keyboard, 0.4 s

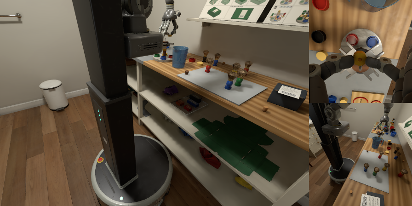R 132 164 1276, 8 100 -5, -78 3 -63, 21, tips 0 -24 158, 30 106 172, 0 20 160, -30 105 172. Base. Camera 1226, 2 55 84, 100 -3 0

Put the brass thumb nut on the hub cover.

> a30 f4 w33 k2 q18 x15
